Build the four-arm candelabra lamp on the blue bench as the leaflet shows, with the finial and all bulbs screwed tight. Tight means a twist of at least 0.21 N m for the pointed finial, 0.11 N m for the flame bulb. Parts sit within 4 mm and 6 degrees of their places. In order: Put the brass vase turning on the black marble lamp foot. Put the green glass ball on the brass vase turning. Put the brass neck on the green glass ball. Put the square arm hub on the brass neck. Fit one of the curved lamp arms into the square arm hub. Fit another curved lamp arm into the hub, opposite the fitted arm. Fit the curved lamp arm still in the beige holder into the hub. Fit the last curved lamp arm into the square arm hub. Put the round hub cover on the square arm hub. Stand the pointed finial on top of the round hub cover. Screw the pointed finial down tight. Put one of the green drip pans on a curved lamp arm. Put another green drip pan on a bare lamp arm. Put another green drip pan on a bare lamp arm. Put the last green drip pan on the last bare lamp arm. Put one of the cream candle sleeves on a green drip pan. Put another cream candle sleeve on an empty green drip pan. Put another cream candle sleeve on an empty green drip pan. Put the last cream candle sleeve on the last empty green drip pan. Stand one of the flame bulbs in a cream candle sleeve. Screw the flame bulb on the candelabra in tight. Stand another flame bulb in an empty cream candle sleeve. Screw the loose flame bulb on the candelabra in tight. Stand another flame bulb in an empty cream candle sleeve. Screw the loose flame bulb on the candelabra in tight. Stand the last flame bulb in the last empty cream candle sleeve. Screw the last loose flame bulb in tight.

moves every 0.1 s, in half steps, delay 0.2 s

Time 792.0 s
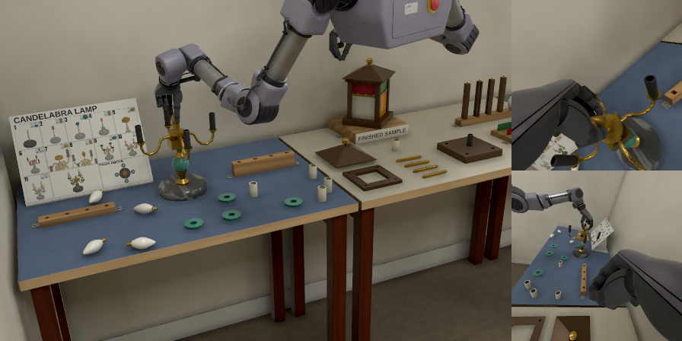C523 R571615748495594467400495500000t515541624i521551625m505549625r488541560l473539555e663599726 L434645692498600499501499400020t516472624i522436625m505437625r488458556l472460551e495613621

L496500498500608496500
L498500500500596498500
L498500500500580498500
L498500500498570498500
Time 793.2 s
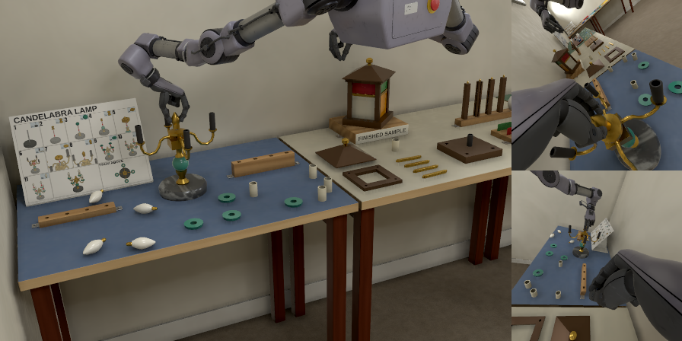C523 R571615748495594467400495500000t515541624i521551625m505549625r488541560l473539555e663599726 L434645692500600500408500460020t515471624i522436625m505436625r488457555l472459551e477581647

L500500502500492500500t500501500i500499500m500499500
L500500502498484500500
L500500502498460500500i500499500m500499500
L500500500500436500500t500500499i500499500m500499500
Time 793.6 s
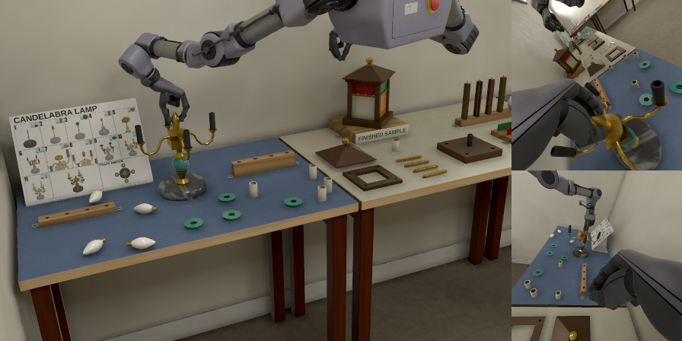C523 R571615748495594467400495500000t515541624i521551625m505549625r488541560l473539555e663599726 L434645692499600500410499456023t516473624i522434625m505435626r488457555l472459551e478584645

L502500498502422498500t500503500i500497500m500496500
L502500500502406498500t500504500i500496500m500496500
L502502502502396500500r500500501
L504502500502390500500t500501500m500497500r500502505l500502504
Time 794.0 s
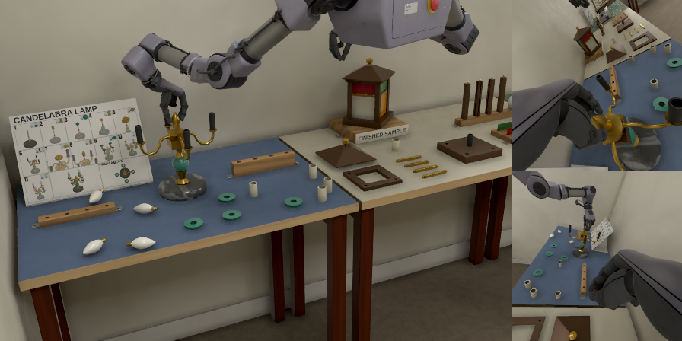C523 R571615748495594467400495500000t515541624i521551625m505549625r488541560l473539555e663599726 L433645692499600500439499421028t515475624i522432625m505432626r488457555l472459551e484602630

L502500500502392500500r500503506l500501504
L500500502502390500500r500503507l500501504
L500502502502390500500r500501506l500501505
L500502502500390500500
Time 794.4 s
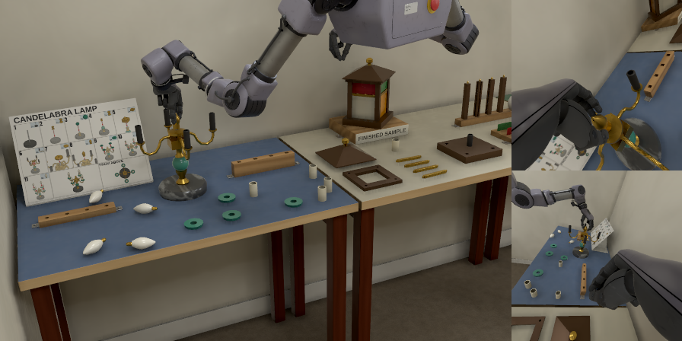C523 R571615748495594467400495500000t515541624i521551625m505549625r488541560l473539555e663599726 L434645692499600500513500401033t515477624i523429626m505429626r489460561l473461554e499615620

L500500502500392500500t500501501l500501504
L498500502500390502500
L500502502498390502500
L500502502498392500500
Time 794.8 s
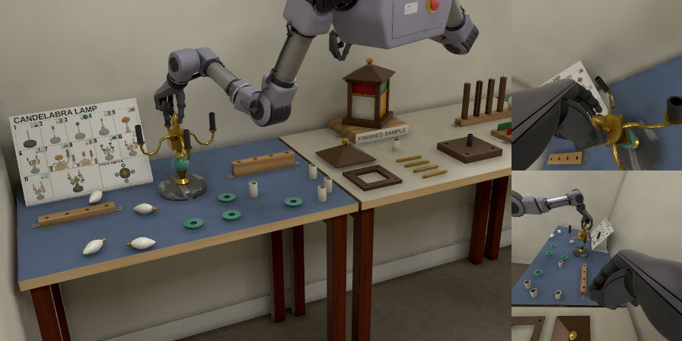C523 R571615748495594467400495500000t515541624i521551625m505549625r488541560l473539555e663599726 L434645692501600501580500440033t515477624i523429626m505429626r489460565l473462559e514619630

L498500502498390500500
L498500502498390500500r500500501
L500500502496388500500
L500498502496392500500
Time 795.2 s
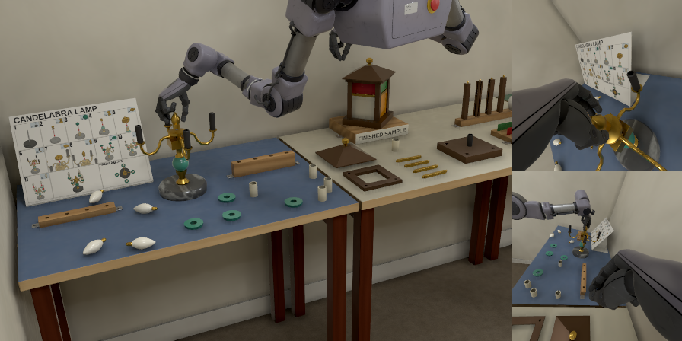C523 R571615748495594467400495500000t515541624i521551625m505549625r488541560l473539555e663599726 L433645692501600501599499514034t515478625i523429626m505429626r489460565l473462560e517613644

L500496500498404502500
L500496498498442502500
L500500498
L500502498498498498500
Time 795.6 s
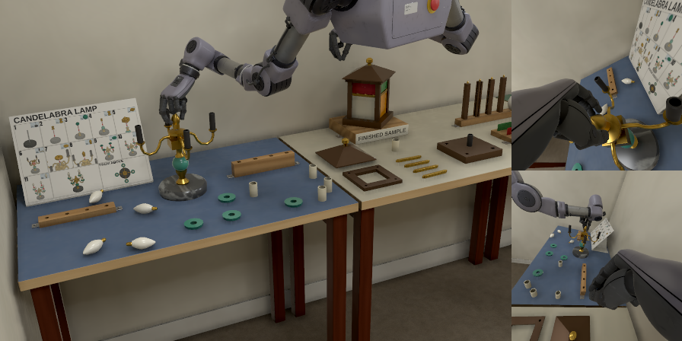C523 R571615748495594467400495500000t515541624i521551625m505549625r488541560l473539555e663599726 L433645693499600501565500576034t515478625i523429626m505429626r489460566l473462560e509602655

L500500500
Lt500496500i500503500m500503500
Lt500493500i499506500m500506500
hold
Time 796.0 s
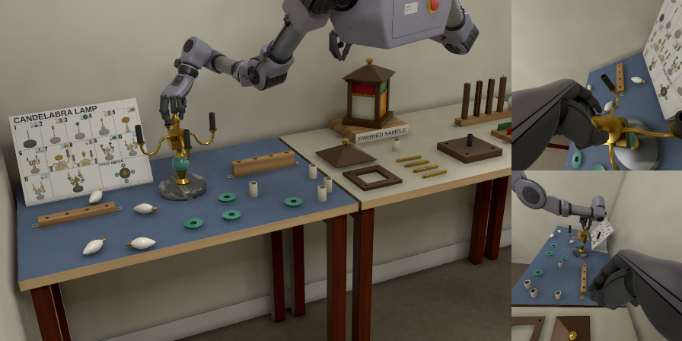C523 R571615748495594467400495500000t515541624i521551625m505549625r488541560l473539555e663599726 L433645692499600500563500578034t515478625i523429626m505429626r489460566l473462560e508601655

L500500500500502500500t500495500i500505500m500506500
L498500500500504500500t500495498i500501499m500501499r500500499l500500499
L500500500500504500500t501488496i500504498m500504497r500500497l500500498
L500500500500508500500t502483494i499507497m500506496l500500497
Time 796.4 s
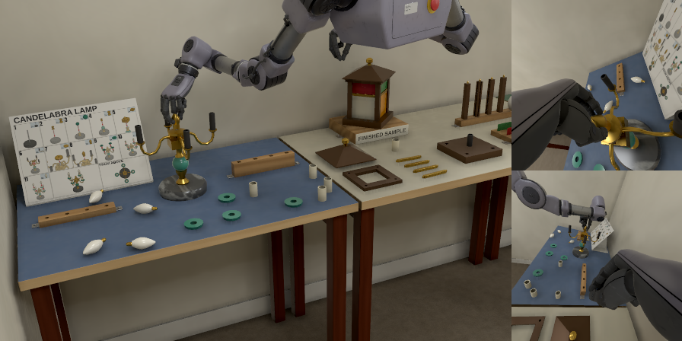C523 R571615748495594467400495500000t515541624i521551625m505549625r488541560l473539555e663599726 L433645692499600500564500577023t515473625i522435626m505435626r489460566l473462560e508602655

L500500500500516500500t502483495m500507497r500500497
L498498500500532500500i499508498r500500497l500500498
L498498500500564500500t501483495i499509498m500507498r500500497l500500498
L500498500500592500500r500500497l500500498
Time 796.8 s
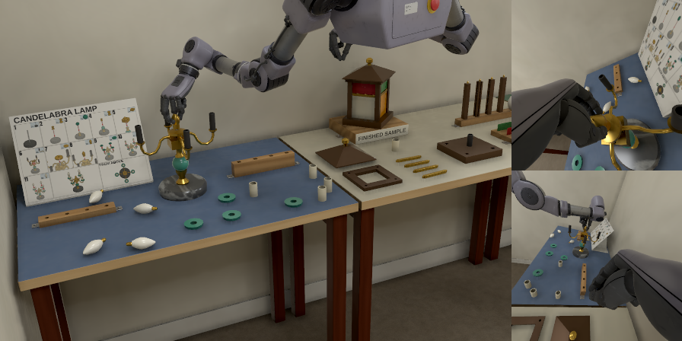C523 R571615748495594467400495500000t515541624i521551625m505549625r488541560l473539555e663599726 L434645693500600500571500571021t516471624i522435625m505435624r489460563l473462557e511604653

L500500498500606500500r500500497l500500498
L500500498500608502500
L500500500500606502500r500499498l500499498
L500500500500606500500
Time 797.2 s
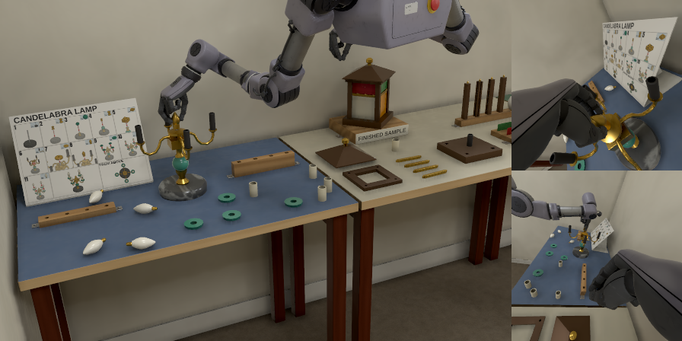C523 R571615748495594467400495500000t515541624i521551625m505549625r488541560l473539555e663599726 L434645693500600500599500513020t515471624i522436625m505436625r489460559l473462554e518615641

L498500498500606500500
L498500498502606500500r500499499l500499498
L498500500502608498500
L498500500500606498500
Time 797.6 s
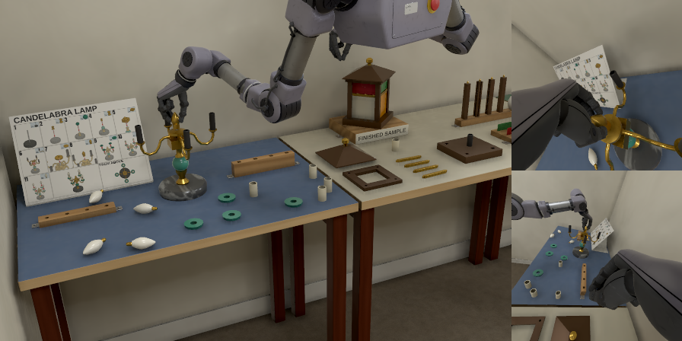C523 R571615748495594467400495500000t515541624i521551625m505549625r488541560l473539555e663599726 L434645692499600499580500440020t516471624i522436625m505436625r488459558l473461553e512619627

L498500500500606498500r500499499l500499499
L498500498500606498500
L498500498500608496500
L498500500500606496500
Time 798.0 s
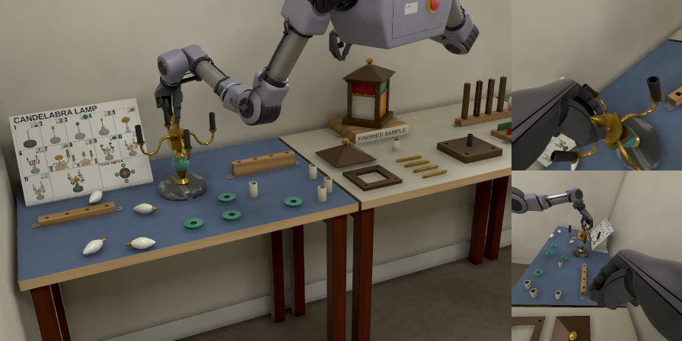C523 R571615748495594467400495500000t515541624i521551625m505549625r488541560l473539555e663599726 L434645692498600499516499401020t516471624i522436625m505436625r488458556l472460551e496613621

L498500500500608496500
L498498500500600498500
L498498500500586498500
L498500500500570498500t499483495
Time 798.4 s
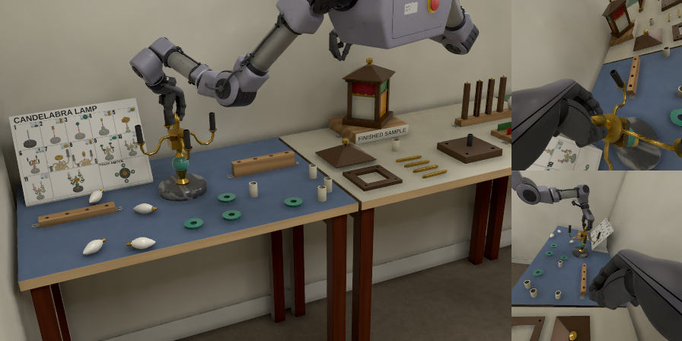C523 R571615748495594467400495500000t515541624i521551625m505549625r488541560l473539555e663599726 L434645692499600500442499418020t516471624i522435625m505436625r488458556l472460550e483599632

L498500502498562498500
L500498502498542498500
hold
L502498500498504500500
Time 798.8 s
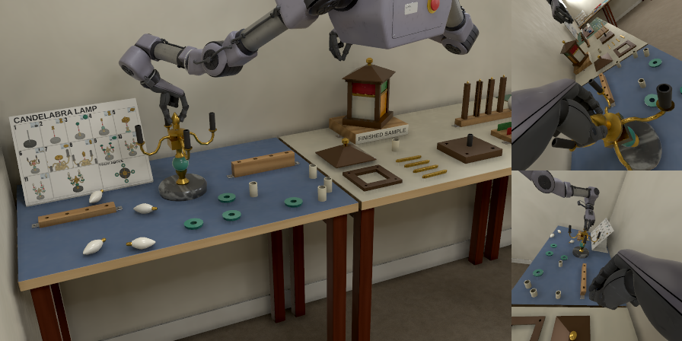C523 R571615748495594467400495500000t515541624i521551625m505549625r488541560l473539555e663599726 L433645692500600501410500456020t516470624i522435625m505435625r488458556l472460550e477582646

hold
hold
Lt500486496i499508498m500506498
L502498502500498500500t500494498i500503499m500503499
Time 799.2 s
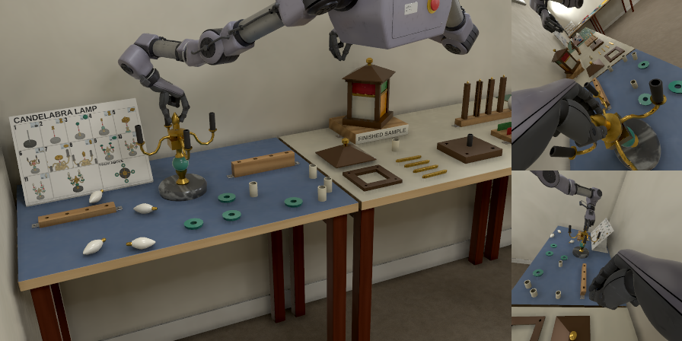C523 R571615748495594467400495500000t515541624i521551625m505549625r488541560l473539555e663599726 L434645692500600500409500460020t515470624i522435625m505435625r488458556l472460550e477581647

L502500502500492500500t501500500i500499500m500499500
L500500502500484500500t501500500
L500500502500460500500t500499500i500498500m500499500
L500502500500436500500t500500499m500499500
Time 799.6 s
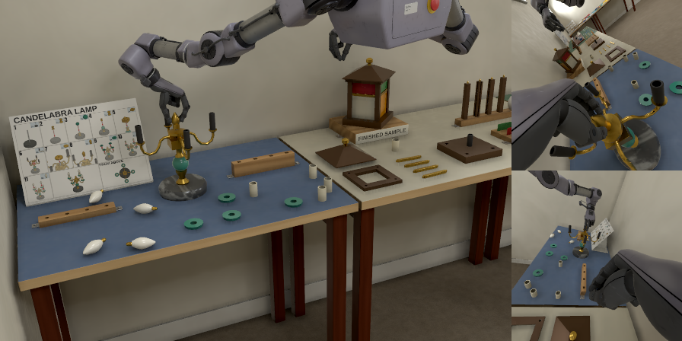C523 R571615748495594467400495500000t515541624i521551625m505549625r488541560l473539555e663599726 L434645692500600500410499456023t515472624i522434625m505434625r488458556l472460550e478584645

L504502498500422500500t500501500i500498500m500497500
L502500500502408500500t500504500i500496500m500496500
L502502502502396500500t500503500
L502502500502390500500i500498500
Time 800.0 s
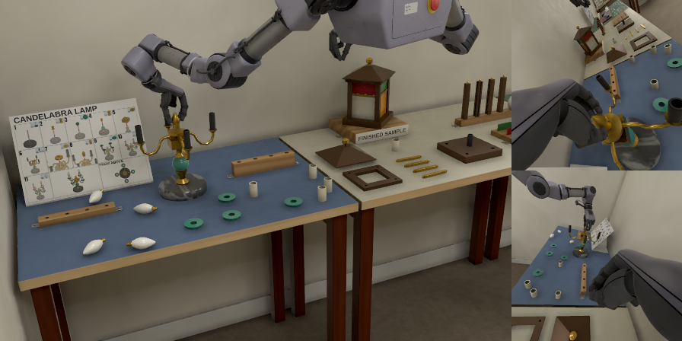C523 R571615748495594467400495500000t515541624i521551625m505549625r488541560l473539555e663599726 L434645692499600499439499420027t515474624i522432625m505432625r488458556l472460550e485602630

L502502502502390500500t500501500r500501503l500501503
L500500502502390500500r500502506l500501504
L500502502502390500500r500503507l500501504
L498502502500392502500r500501506l500501505
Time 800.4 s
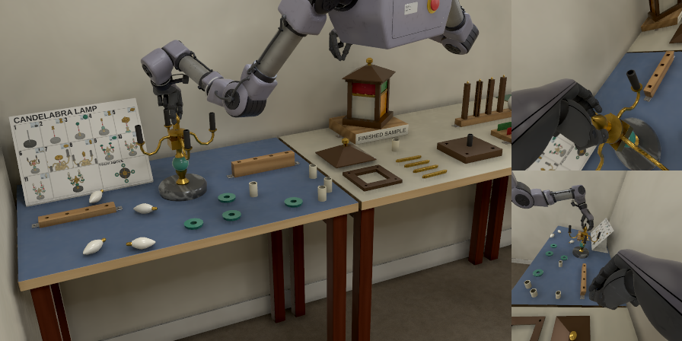C523 R571615748495594467400495500000t515541624i521551625m505549625r488541560l473539555e663599726 L434645692500600499513499401032t515476624i523429625m505430625r488458558l472460552e499615621

L498502500500390502500r500500504
L498500502498388502500l500501504
L500502500498390502500l500501502
L500500502498390502500r500500501
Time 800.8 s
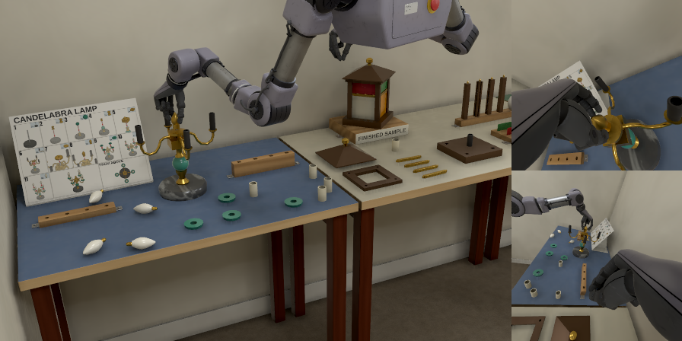C523 R571615748495594467400495500000t515541624i521551625m505549625r488541560l473539555e663599726 L434645692501600501580500439032t515477624i523429625m505430625r489460565l473461558e514619630

L500500502498392502500
L498500502496390500500
L498500502496390500500
L498498500498388500500
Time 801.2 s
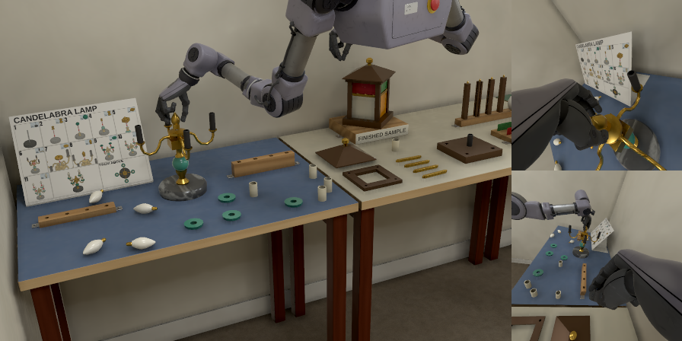C523 R571615748495594467400495500000t515541624i521551625m505549625r488541560l473539555e663599726 L434645693500600501599500513033t515477624i523429625m505430625r489460566l473462559e517613644

L500498500498402500500
L500498498496442500500
L500498498496480500500
hold
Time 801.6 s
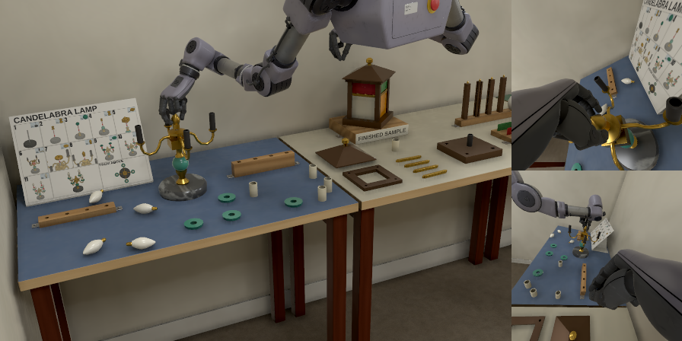C523 R571615748495594467400495500000t515541624i521551625m505549625r488541560l473539555e663599726 L433645693499600501566500575033t515477624i523429625m505430625r489460566l473462559e508602655

hold
hold
hold
hold
L500500502
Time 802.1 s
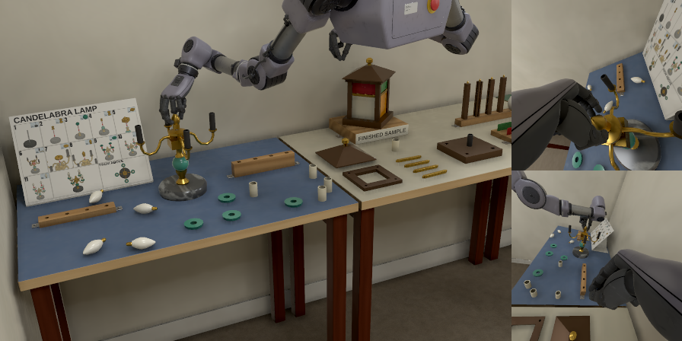C523 R571615748495594467400495500000t515541624i521551625m505549625r488541560l473539555e663599726 L433645692499600500563501578033t515477624i523429625m505430625r489460566l473462559e508601655

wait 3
Lt500498500i500502500m500502500
Lt500495500i500505500m500505500
hold
L500500500500502500500t500496500i500505500m500505500
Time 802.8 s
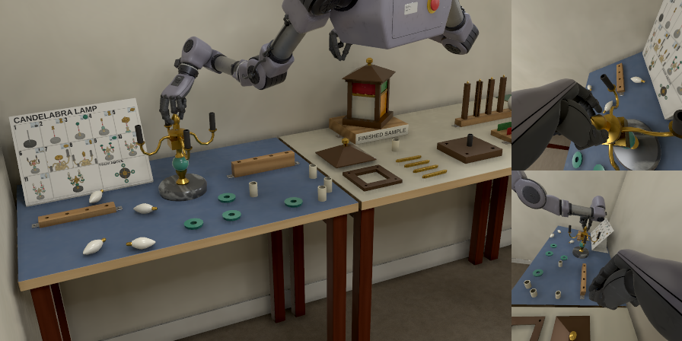C523 R571615748495594467400495500000t515541624i521551625m505549625r488541560l473539555e663599726 L433645693499600500563501577029t515475624i522431625m505432625r489460566l473462559e508601656

L500500500500504500500t500498500i500502500m500501500
L502502500500508500500t501494499i500502500m500503499r500500499
L502502500500514500500t501488497i500504499m500505498r500500497l500500497
L500500500500528500500t501484495i500507498m500507497
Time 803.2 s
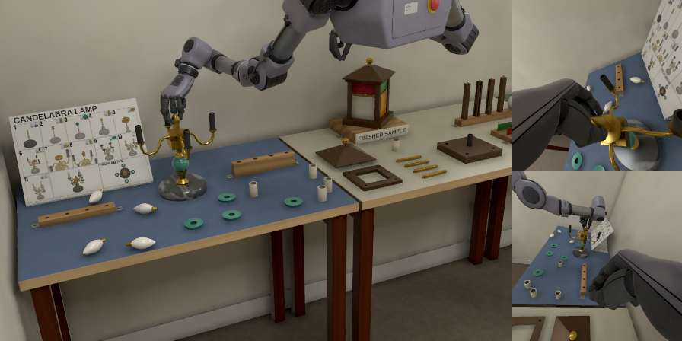C523 R571615748495594467400495500000t515541624i521551625m505549625r488541560l473539555e663599726 L433645693499600500566501575023t515473625i522435625m505434625r489460566l473462559e509602655

L500500500500558500500r500500497
L500502500500588500500t500488497m500507498r500500497l500500498
L500500500500602500500t500487497m500508498l500500498
L500500498500608500500t501485496i499508498m500508497r500500497l500500498
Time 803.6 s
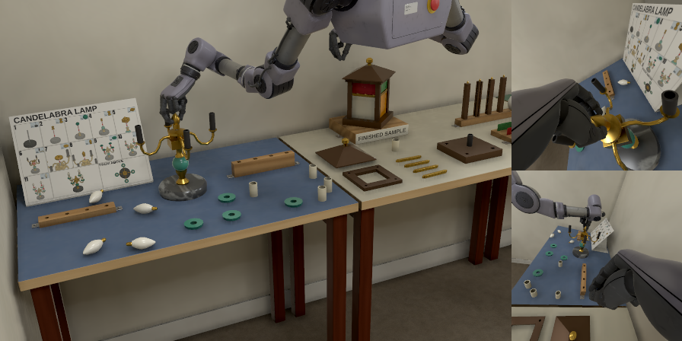C523 R571615748495594467400495500000t515541624i521551625m505549625r488541560l473539555e663599726 L434645693500600500594500535021t515471624i522435625m505435625r489460561l473462556e515609648

L500500498500606500500t501483495m500509497r500499497l500499498
L500500498500608500500t501481495i499508498l500499498
L500500498502606500500t501481494r500499497l500499498
L500500498502606500500r500499498l500499498
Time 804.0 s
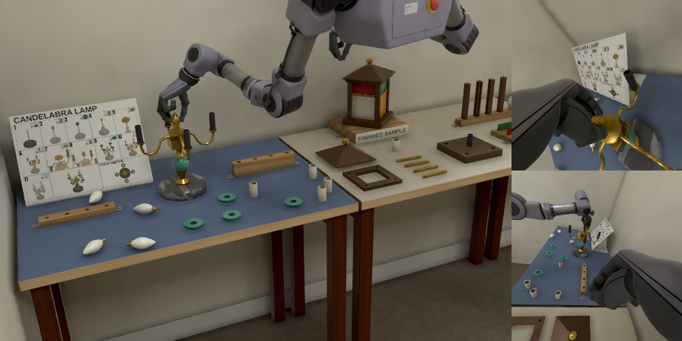C523 R571615748495594467400495500000t515541624i521551625m505549625r488541560l473539555e663599726 L434645693500600499595500469020t516471624i522436625m505436625r488459558l473461553e517618635

L500500498502606500500
L498500498500608498500
L498500498500608498500
L498500500500608498500t500483495r500499499l500499499
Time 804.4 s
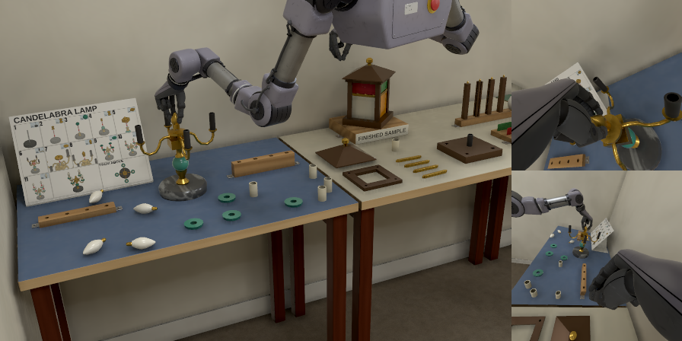C523 R571615748495594467400495500000t515541624i521551625m505549625r488541560l473539555e663599726 L434645692499600499548500412020t516471624i522436625m505436625r488458556l472461551e505618622

L498500500500606498500
L496500500500608496500
L496500500500606496500
L496500500500606498500
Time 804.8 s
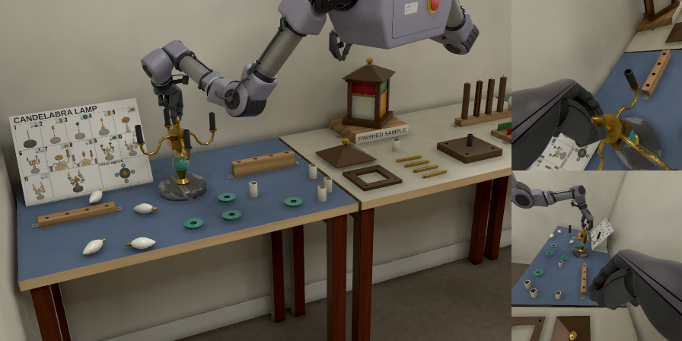C523 R571615747495594467400495500000t515541624i521551625m505549625r488541560l473539555e663599726 L434645692498600499473499404020t516471624i522436625m505436625r488457556l472460550e489608624

L496500500500588498500
L496500500500572498500
L498500502500562498500
L498500502498550500500t498483495
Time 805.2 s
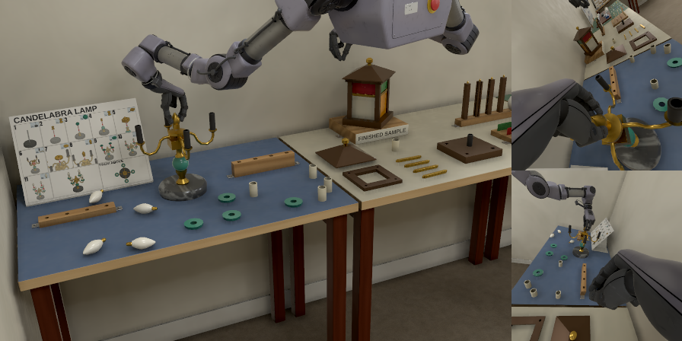C523 R571615748495594467400495500000t515541624i521551625m505549625r488541560l473539555e663599726 L434645692499600500420500440020t517471624i522435625m505436625r488457556l472460550e480592639

L500500502498526500500
hold
hold
hold
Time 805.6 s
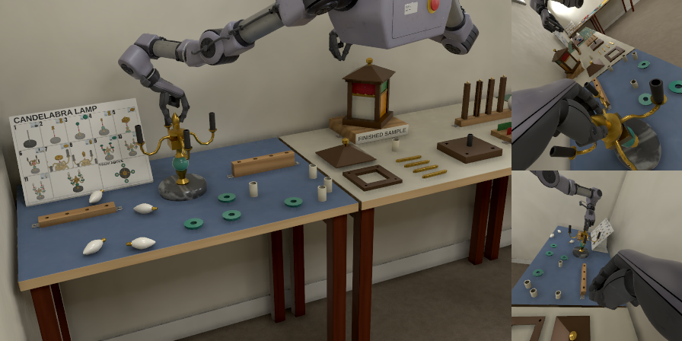C523 R571615747495594467400495500000t515541624i521551625m505549625r488541560l473539555e663599726 L434645692499600500408500460020t516470624i522435625m505435625r488457556l472460550e477581647

Lt499491497i500505498m500505498
L502500504500496500500t500499500i500501500m500501500
L502500504500492500500t500501500i500499500m500499500
L500500504500484500500
L500500502498460498500t499500500i500499500m500499500
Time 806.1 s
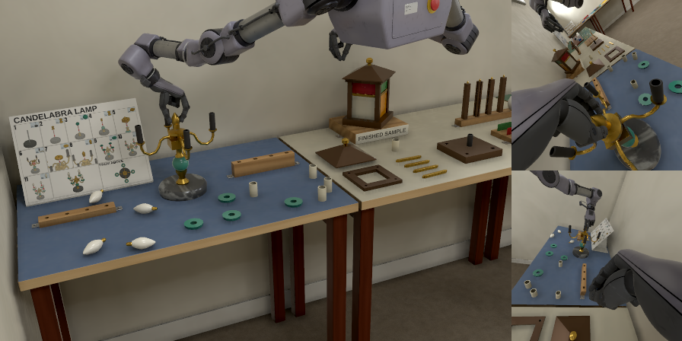C523 R571615748495594467400495500000t515541624i521551625m505549625r488541560l473539555e663599726 L434645692499600500409499458022t517472624i522435625m505435625r488457556l472460550e478583646

L502500500500438498500i500499500m500498500
L504502500500424500500t500503500i500496500m500495500
L502502500500410500500t500504500i500495500r500502504l500502504
L502500502502398498500t500504499i500497500r500501505l501503505
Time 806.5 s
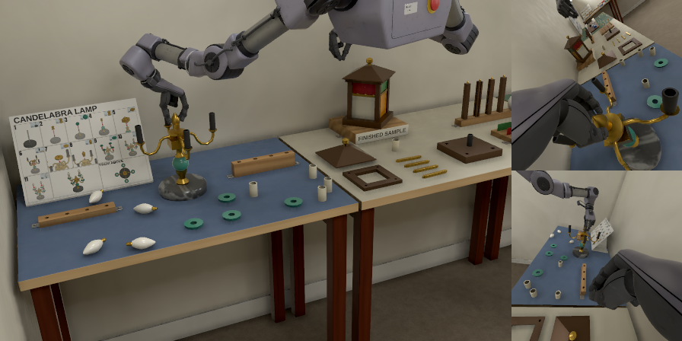C523 R571615748495594467400495500000t515541624i521551625m505549625r488541560l473539555e663599726 L434645692499600500427499432026t515474625i522433626m505433625r488457556l472460550e482597634

L502500500502392500500r500501505l501502506
L502502500502390500500t499500500r500501506l500501505
L502502502502388500500r500501505l500500504
L500500502502390500500r500501504
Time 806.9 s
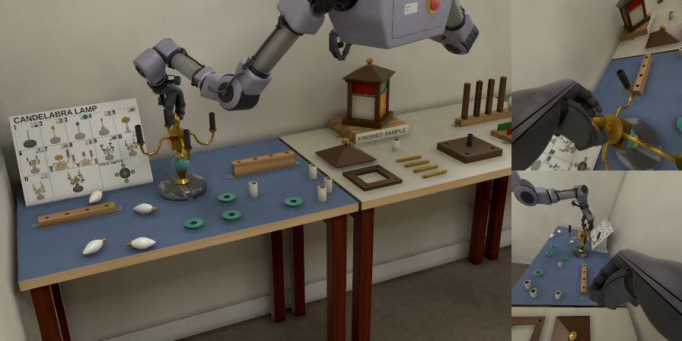C523 R571615748495594467400495500000t515541624i521551625m505549625r488541560l473539555e663599726 L434645693499600499491499400034t515478624i523429626m505429625r488459561l473462556e494612621

L498500502500390502500
L498500502500390502500
L500502502500392502500
L500502500498390500500
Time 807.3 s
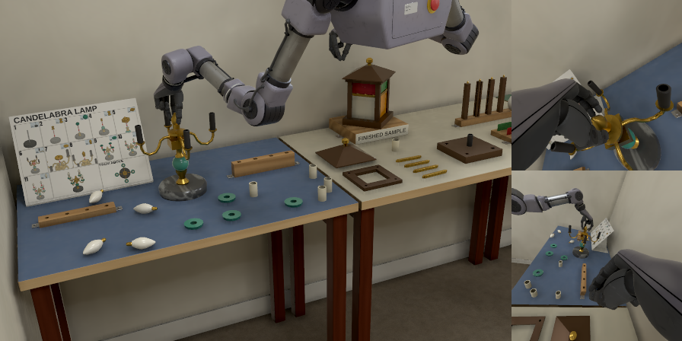C523 R571615748495594467400495500000t515541624i521551625m505549625r488541560l473539555e663599726 L434645693500600500565500424033t515477624i523429626m505429625r489460566l473462559e511619626

L500500502498392500500
L498498502498388502500
L498500502496390502500
L498500502496388500500
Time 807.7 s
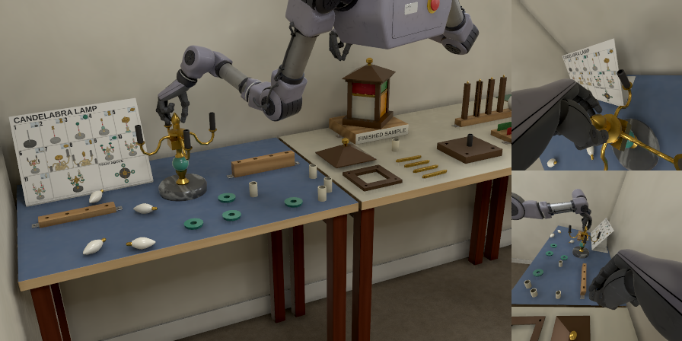C523 R571615748495594467400495500000t515541624i521551625m505549625r488541560l473539555e663599726 L434645693501600501600499492033t515477624i523429626m505429625r489460566l473462559e518616640

L498498502498392500500
L500498500498402500500
L500498498498438500500
L500498498496474500500
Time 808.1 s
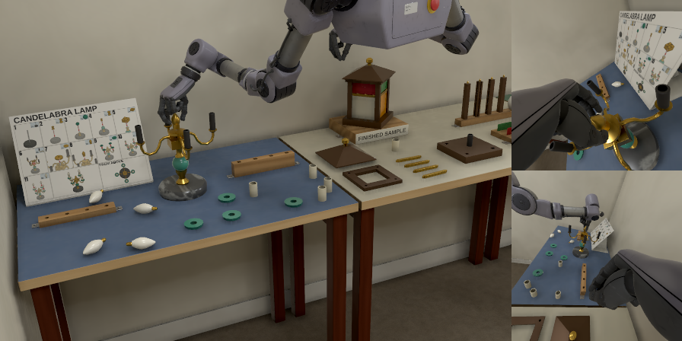C523 R571615748495594467400495500000t515541624i521551625m505549625r488541560l473539555e663599726 L433645693500600501577499564033t515477624i523429626m505429625r489460566l473462559e510604653

hold
hold
L500498500500502500500t500497500i500503500m500502500
L500500500t500495500i499506500m500505500
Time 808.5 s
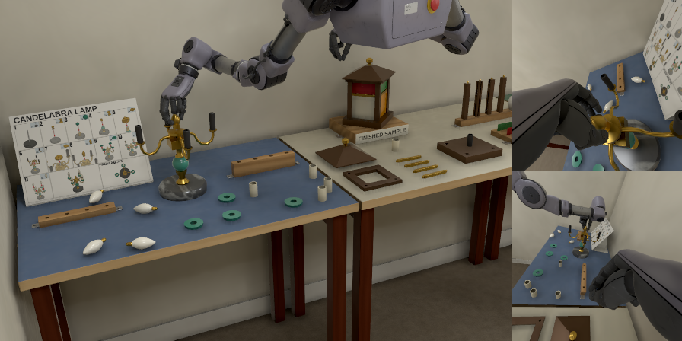C523 R571615748495594467400495500000t515541624i521551625m505549625r488541560l473539555e663599726 L433645693499600500563501578033t515477624i523429626m505429625r489460566l473462559e508601655

Lt500495500m500505500
L500502500500502500500t500495500i500505500m500505500
L500500500500504500500t501497499i500502499m500501499
L500500500500506500500t501490497i500505498m500504498r500500498l500500498
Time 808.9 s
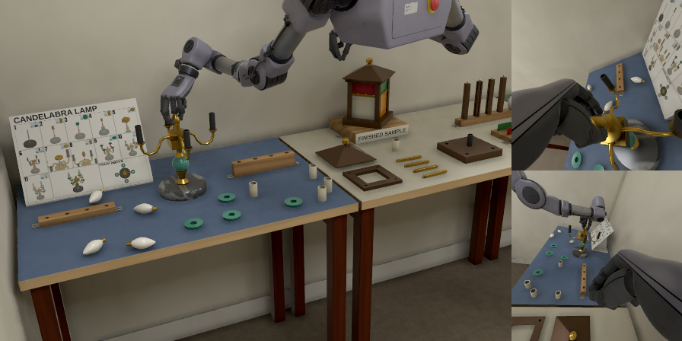C523 R571615748495594467400495500000t515541624i521551625m505549625r488541560l473539555e663599726 L433645693499600500563501577024t515473625i522434626m505434625r489460566l473462559e508601655

L500500502500514500500t502483495i499508497m500507497r500500497
L500498502500528500500t501482494i499509497l500500497
L500498500500560500500t501483495m500508497r500500497
L500500500500588500500i499510497r500500497l500500498
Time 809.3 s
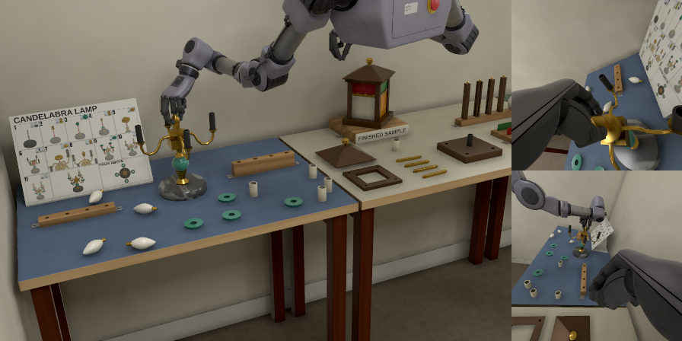C523 R571615748495594467400495500000t515541624i521551625m505549625r488541560l473539555e663599726 L433645693499600500570501572021t515471624i522435625m505435625r489460563l473462557e510604653

L502500500500604500500i499509498l500500498
L500500500500606500500r500499497l500500498
L500500498500606500500
L500500498500606500500r500499497l500499498
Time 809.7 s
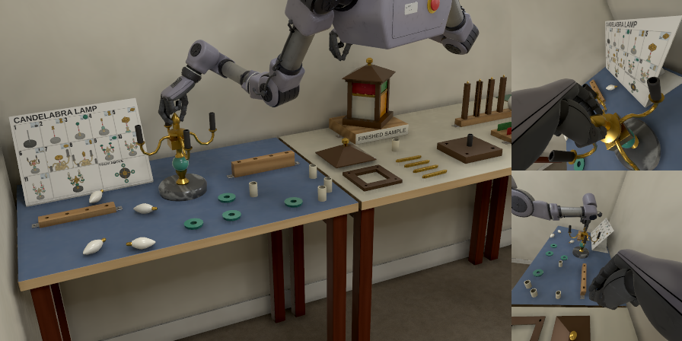C523 R571615748495594467400495500000t515541624i521551625m505549625r488541560l473539555e663599726 L434646693500600500599500517020t515471624i522435625m505435625r489460560l473462555e518615641

L500500498500608500500
L500500498502606500500
L500500498502608498500r500499499l500499498
L500500498500608498500
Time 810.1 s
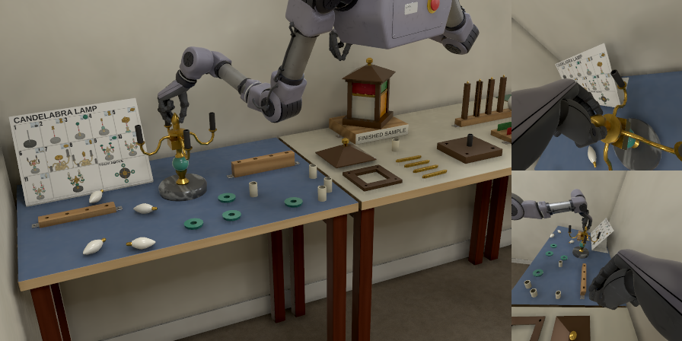C523 R571615748495594467400495500000t515541624i521551625m505549625r488541560l473539555e663599726 L434646693499600499582500443020t515471624i522436625m505435625r488459557l473461553e513619628

L498500498500608498500
L498500500500606498500
L498500498500606496500
L498500498500608496500
